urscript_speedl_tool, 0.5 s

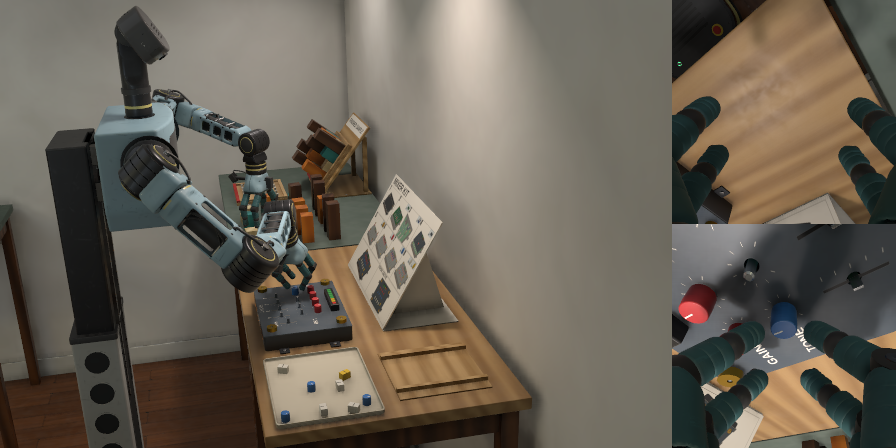R -138 826 1872, 11 94 33, -95 0 32, 24, tips 19 -20 131, 19 20 131, -19 19 131, -19 -19 131. L -252 746 2150, 0 100 0, 44 0 90, 80, tips 19 48 131, 19 -48 131, -19 -47 131, -19 47 131. Base. Camera 902, -2 34 94, 100 4 0

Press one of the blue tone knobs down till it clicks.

speedl(in_tool([-0.007, 0.007, -0.017, 0.00, 0.00, 0.00]), a=5) # right
rq_move(234) # right
set_thumb([0.000, 0.015, 0.000]) # right
set_index([0.000, -0.018, 0.000]) # right
set_middle([0.000, -0.013, 0.001]) # right
set_ring([0.000, 0.015, 0.000]) # right
speedl(in_tool([0.000, 0.000, 0.000, 0.00, 0.00, 0.00]), a=5) # left
rq_move(72) # left
set_thumb([0.000, 0.000, 0.000]) # left
set_index([0.000, 0.000, 0.000]) # left
set_middle([0.000, 0.000, 0.000]) # left
set_ring([0.000, 0.000, 0.000]) # left
set_base([0.000, 0.000, 0.000])
